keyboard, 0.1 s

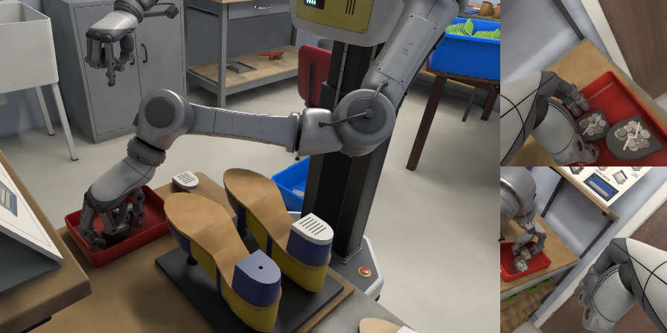R -281 305 792, -11 96 -27, -37 -29 -88, 0, tips 22 47 87, 19 51 134, 7 47 80, -11 43 71. L -215 485 524, 0 100 0, 74 0 67, 55, tips 13 -15 134, 26 -86 136, 7 -86 135, -11 -45 64. Base. Camera 1345, 3 54 84, 100 -5 0

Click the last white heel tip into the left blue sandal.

L> z2 ring 0 0 3
